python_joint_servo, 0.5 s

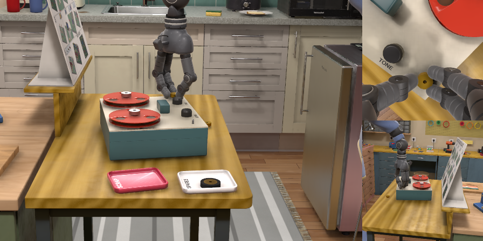R joints 140 26 -139 118 -51 29 -156, 674 -162 103, -1 -1 -100, 86 -51 0, 12, tips 0 -18 176, 15 16 178, -15 16 177. Torso joints 548. Base. Camera 355 1443 512, 18 -94 -29, -98 -19 2
arm.servo_j([2.445, 0.446, -2.427, 2.061, -0.885, 0.508, -2.728])
arm.gripper.move(0.012)
arm.move_thumb(0.000, -0.018, 0.176)
arm.move_index(0.015, 0.016, 0.178)
arm.move_middle(-0.015, 0.016, 0.177)
torso.move(0.548)
base.move(0.000, 0.000, 0.000)

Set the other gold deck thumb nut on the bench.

arm.servo_j([2.425, 0.479, -2.372, 2.057, -0.950, 0.506, -2.835])
arm.gripper.move(0.000)
arm.move_thumb(0.000, -0.012, 0.173)
arm.move_index(0.015, 0.011, 0.176)
arm.move_middle(-0.015, 0.012, 0.176)
